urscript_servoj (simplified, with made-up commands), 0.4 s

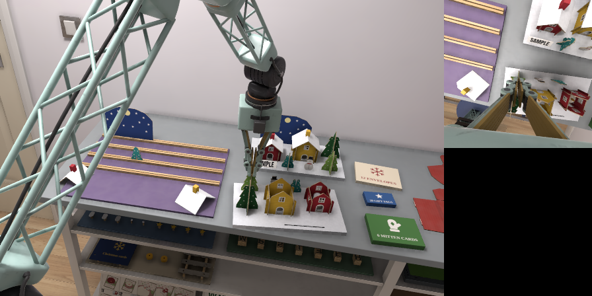R joints 27 38 100 0 42 -35, 727 -357 107, 0 0 -100, 14 -99 0, 1. Torso joints 56. Camera -255 -398 857, 81 12 -57, 18 -98 5
servoj([0.4749, 0.6665, 1.7479, 0.0042, 0.7266, -0.6161])
rq_move(253)
set_torso([0.056])

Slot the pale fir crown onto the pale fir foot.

rq_move(238)
